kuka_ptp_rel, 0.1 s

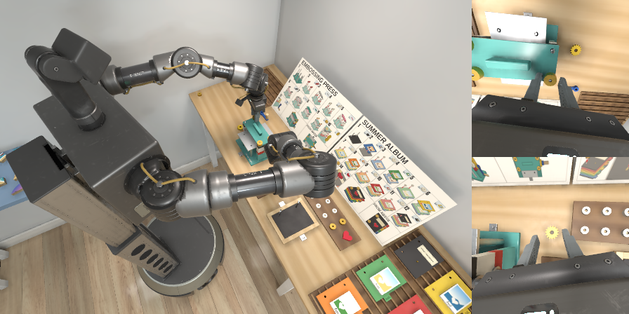R joints 90 38 -123 105 -45 -36 -27, 582 -290 71, 50 -4 -87, -7 -100 0, 46. L joints 97 -24 -140 38 -56 44 136, 625 -44 152, 0 0 -100, 44 90 0, 33. Torso joints 786. Base. Camera 30 -571 1027, 36 41 -84, 72 -70 -4

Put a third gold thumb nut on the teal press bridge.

L: PTP_REL {A1 -0.23, A2 -0.17, A3 -0.02, A4 -0.62, A5 -0.37, A6 0.13, A7 0.98}
L: GRIP(17.1)
